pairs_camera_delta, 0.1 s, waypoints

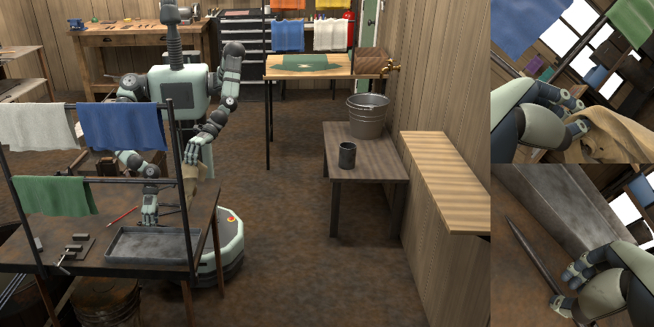R -357 237 1681, 8 88 48, -13 48 -87, 19, tips 13 23 104, 17 55 105, 3 55 105, -10 56 102. L -191 -6 1499, -25 97 1, 38 9 92, 0, tips 17 -36 103, 24 -47 106, 3 -49 105, -11 -43 103. Base. Camera 1724, -4 -88 -47

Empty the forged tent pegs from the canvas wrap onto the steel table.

R: position x=-1 y=-2 z=+0 rotation rx=-0.3 ry=+0.5 rz=-0.7 grip=+5 thumb thumb_x=+0 thumb_y=-3 thumb_z=+0 index index_x=+0 index_y=+3 index_z=+0 middle middle_x=+0 middle_y=+3 middle_z=+0 ring ring_x=+0 ring_y=+3 ring_z=+0 | L: position x=+0 y=+0 z=+0 rotation rx=+0.5 ry=+0.1 rz=-0.2 grip=+1 thumb thumb_x=-1 thumb_y=-21 thumb_z=-11 index index_x=-7 index_y=+15 index_z=-7 middle middle_x=+1 middle_y=+9 middle_z=-4 ring ring_x=+0 ring_y=+0 ring_z=+0 | base forward=+0 left=+0 turn_left=+0.0
